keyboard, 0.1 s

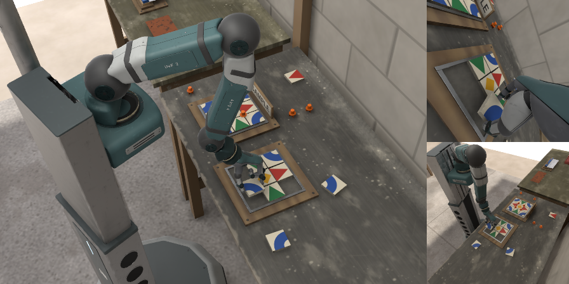R 23 1278 947, 8 93 -36, 88 11 47, 34, tips 15 14 124, 15 80 125, 6 45 64. Base. Camera 1340, -6 75 66, 100 7 0

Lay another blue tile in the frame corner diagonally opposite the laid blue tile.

> a2 f5 s7 e1 x16
